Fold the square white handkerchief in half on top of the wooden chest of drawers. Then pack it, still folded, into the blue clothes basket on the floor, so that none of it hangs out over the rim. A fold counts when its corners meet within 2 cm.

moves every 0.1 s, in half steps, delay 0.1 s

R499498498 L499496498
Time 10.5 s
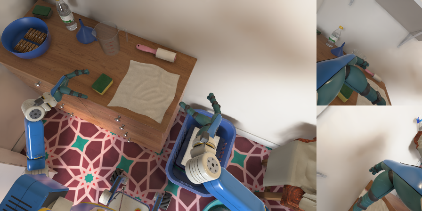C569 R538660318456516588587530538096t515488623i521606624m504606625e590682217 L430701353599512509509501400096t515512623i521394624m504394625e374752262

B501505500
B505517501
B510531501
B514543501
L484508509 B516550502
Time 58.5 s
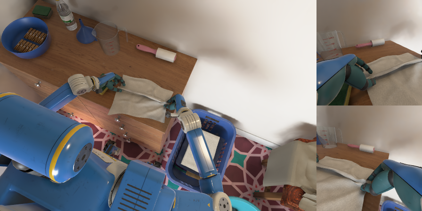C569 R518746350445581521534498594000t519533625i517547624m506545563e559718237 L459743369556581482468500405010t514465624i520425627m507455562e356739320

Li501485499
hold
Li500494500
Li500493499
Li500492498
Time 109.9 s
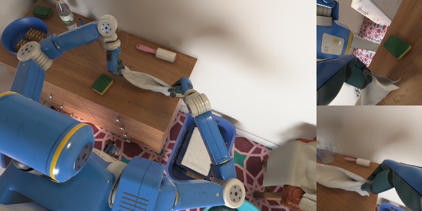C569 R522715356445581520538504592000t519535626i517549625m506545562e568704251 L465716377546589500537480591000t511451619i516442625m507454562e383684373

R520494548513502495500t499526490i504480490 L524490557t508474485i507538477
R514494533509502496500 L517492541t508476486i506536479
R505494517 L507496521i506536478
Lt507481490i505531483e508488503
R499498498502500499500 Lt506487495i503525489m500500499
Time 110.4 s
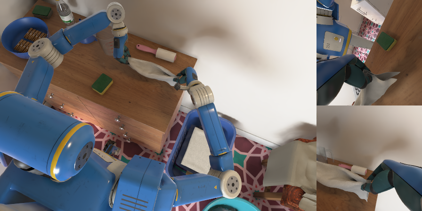C569 R528714370448581529538492592000t519535626i517550625m506545563e566706258 L472714392546589501537480591000t511451619i517442625m507454562e394681375

Lt506493498i502519492
hold
R497496499 Lt506492497i502520492
Lm500500501
hold
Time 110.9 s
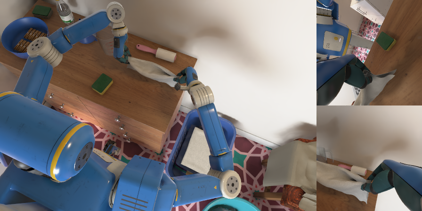C569 R528714370448580529538491592000t519535626i517550625m506545563e566707257 L472714392546589501537480591000t510452620i516442626m507454561e393680375

hold
hold
hold
hold
hold
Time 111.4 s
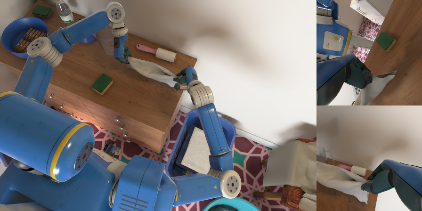C569 R528714370448580529538491592000t519535626i517550625m506545563e566707258 L472714392546589501537480591000t510452620i516442626m507454562e393680375

hold
hold
hold
hold
hold
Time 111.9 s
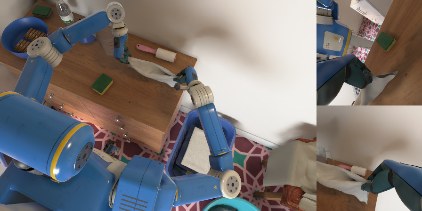C569 R528714370448580529538491592000t519535626i517550625m506545563e566707258 L472714392546589501537480591000t510452620i516442626m507454562e393680375

hold
hold
R494506485504500498500 L494506485502500499500
R488518470509500496500 L488518470506500498500
R481530454513500495500 L480530456507500497500
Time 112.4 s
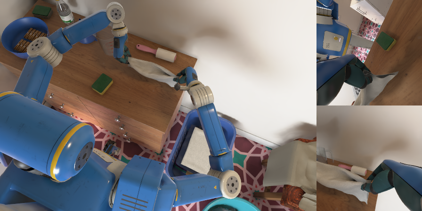C569 R528714369449580530538491592000t519535626i517550625m506545563e566707257 L472714392546589501537479591000t510452620i516442626m507454562e392680375

R477536445517500493500 L476534447509500496500
R475542441518500492500 L475540441511500495500
R475544441520500492500 L475544439513500495500
R473544442520500492500 L475544441515500494500
R476544443522500491500 L476544443515500494500
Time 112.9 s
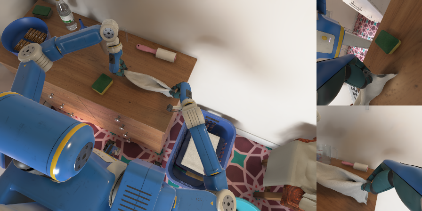C569 R523724357453578541537475589000t519535626i517550625m506545563e561715238 L467724379549587510536470588000t510452620i516442626m507454562e380687372

R479544450522500491500 L478540448517500493500
R483542459522500491500 L479538455517500493500
R486536467520500492500 L484532466517500493500
R488530470520500492500 L488530472515500494500
R489526474520500492500 L491526478515500494500
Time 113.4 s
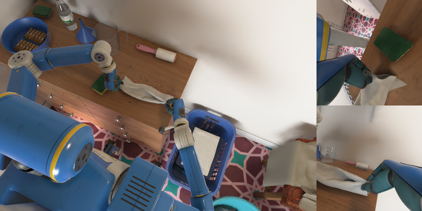C569 R518735346459573555535456583000t519535626i517550625m506545563e549724219 L462734368554581522533455583000t510452620i516442626m507454562e368693368

R491524478518500492500 L492526480515500494500
R490520482517500493500 L491520484515502494500
R492516486514500496500 L494516485511502495500e484500494
R494508492 L496508491507500497500
R498502496
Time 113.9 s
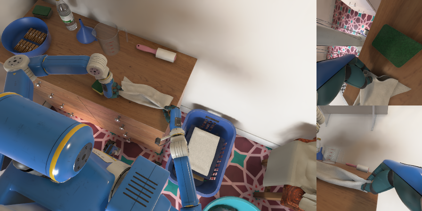C569 R516740341464566566532442575000t519535626i517550625m506545563e539728210 L461740364558575531531444577000t510452620i516442626m507454562e363695365

hold
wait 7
L497498499
hold
L497498499498500501500
L500494500494500502500
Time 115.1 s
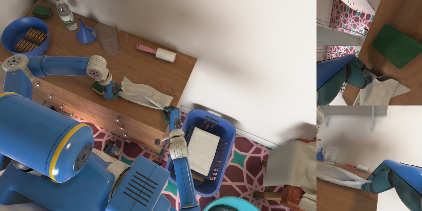C569 R516741341463565566532442575000t519535626i517550625m506545563e539728209 L460741364558575532531443576000t511452620i516442626m507454562e363695365

R499498498502500499500 L501492502489500505500
L502490504485500506500
L502490504483500507500
L502490504482500508500
L501490502482500508500
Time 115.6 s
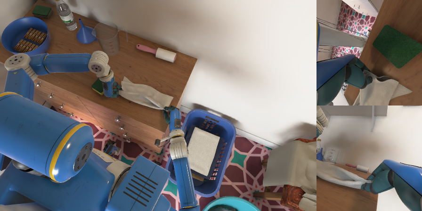C569 R516741341464565567532441574000t519535626i517550625m506545563e538728209 L461740364555580525533452581000t511452620i516442626m507454562e365695366

L501490502482500508500
L502488504482500508500
L500490504482500508500
L502492504483500505500
L502494504483500505500
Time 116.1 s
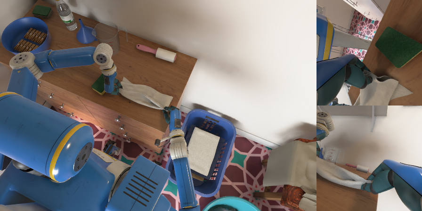C569 R516741341464565567532441574000t519535626i517550625m506545563e538728209 L461738365549586511536468588000t511452620i516442626m507454562e370694368

L502494504482500508500
L502496504482500508500
L502498504482500508500
L499498503482500508500
L501500502482500508500
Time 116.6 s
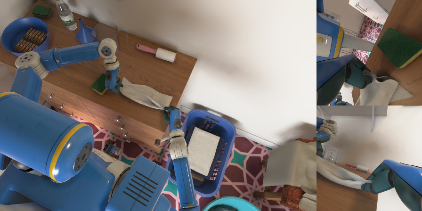C569 R516741341464565567532441574000t519535626i517550625m506545563e538728209 L461738366544590497537485592000t511452620i516442626m507454562e375695369

L501502502483500507500
L501504502483500507500
L499504503483500507500
L500504504483500507500
L501502502485500506500
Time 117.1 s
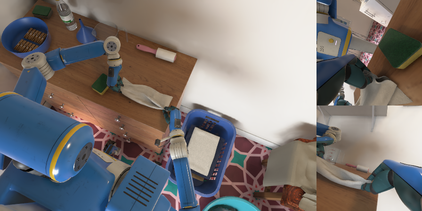C569 R516741341464565567532441574000t519535626i517550625m506545563e538728209 L461739366538591483538501593000t510452620i516442626m507454562e380697369

L501502502487500505500
hold
hold
hold
hold
hold
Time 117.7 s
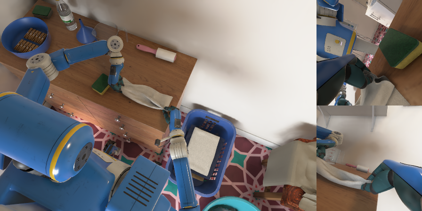C569 R516741341464565567532441574000t519535626i517550625m506545563e538728209 L462740366535590475537511592000t511453620i517442626m507454562e383698369

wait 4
Lt506492497i503518492m500501501
Lt505502501i501509496m500502503
Lt505517503i499494499m500504506
Lt504525504i497485500m499499508
Lt504524503i498482501m499500509
Lt501514501i499488501m500498505
Lt500505500i500496500
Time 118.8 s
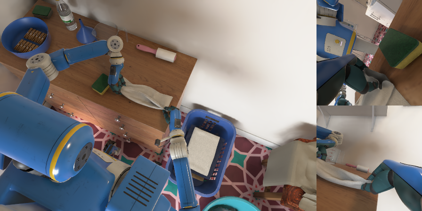C569 R516741341464565567532441574000t519535626i517550625m506545563e538728209 L462740366535590475537511592019t515477625i515429625m506456572e383698369

Lm500500501
Li500501500
hold
L496496500
L491494499502500495500
L485492500507500491500
L481490501510500487500
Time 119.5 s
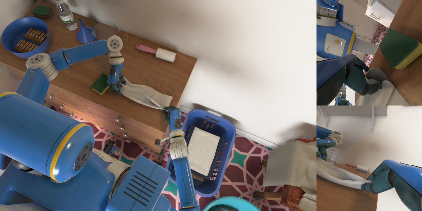C569 R516741341464565567532441574000t519535626i517550625m506545563e538728209 L461739366536590476537510592022t515479624i515427625m506456574e382698369

L479488502510502487500
L480488504508502488500
L479490502510502487500e465492495
L481490501510502487500e463490494
L482490499511502485500
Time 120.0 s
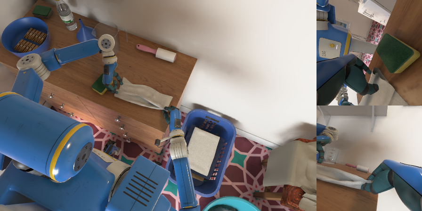C569 R516741341464565567532441574000t519535626i517550625m506545563e538728209 L457737368545587482539498592022t515479624i515427625m506456574e374697368

L484490498511500485500
L488492496513500484500
L490494496512502482500
L489494494514502481500
L489494494514502481500
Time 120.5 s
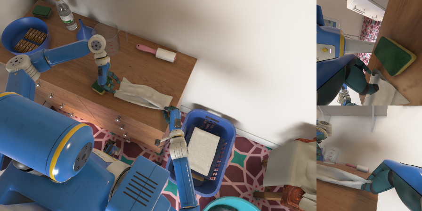C569 R516741341464565567532441574000t519535626i517550625m506545563e538728209 L454735368557582491539484591022t515479624i515427625m506456574e364696365

L489494494515502483500
L491494493512502482500
L491494493513502484500
L491494495509502485500
L494496496508502488500
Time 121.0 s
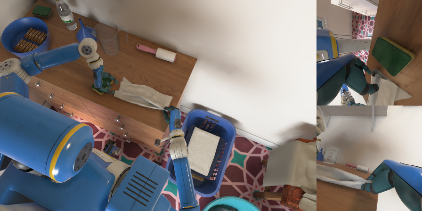C569 R516741341464565567532441574000t519535626i517550625m506545563e538728209 L452734367569573498536468587022t515479624i515427625m506456574e355697361

L497498497504500494500
hold
hold
hold
L501500497496502502500t500490500i500510500
L500504496490504502500t500495499i500505499
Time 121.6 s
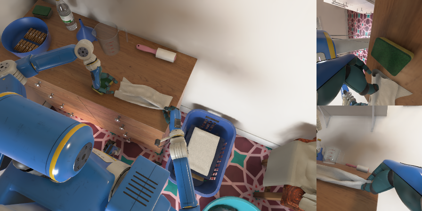C569 R516741341464565567532441574000t519535626i517550625m506545563e538728209 L452734366572569501535463586022t515479624i515427625m506456574e353697359

L500508496488504503500t501481495i502518495m500500498
L500510496486504504500t500496500i500505500m500500501
L501510497486506504500t499500501i499501501m500500501
L502508495486506502500t500504502i499497502
L502510495486504504500t501493498i501508497m500500499
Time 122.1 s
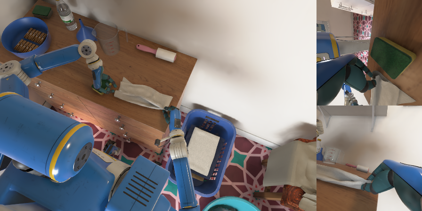C569 R516741341464565567532441574000t519535626i517550625m506545563e538728209 L452736365570571491539473588005t515468623i516439625m506456574e356699360

L500510496486504504500t503476492i504523491m500500497
L500508496488504503500t500494499i500505499m500500499
L500506496490504502500t501489496i502509497m500500498
Lt499509503i498490504m500500502
L499500498498502501500
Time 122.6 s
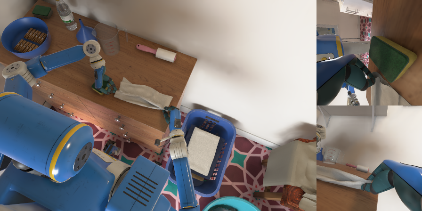C569 R516741341464565567532441574000t519535626i517550625m506545563e538728209 L452739364568571480543484589000t516460622i517448623m506456572e360702361

hold
hold
hold
hold
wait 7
L500504496
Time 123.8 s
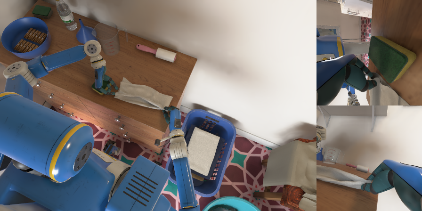C569 R516741341464565567532441574000t519535626i517550625m506545563e538728209 L452739364568571479544484589005t515468625i515439626m506456574e360702361

L502512495
L505514491
L510512492
L513508490e510502504
L516506491
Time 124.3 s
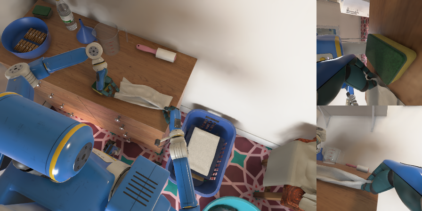C569 R516741341464565567532441574000t519535626i517550625m506545563e538728209 L454743363568571479544485589005t515468625i515439626m506456574e361704361

L517502493
L515504494
hold
hold
hold
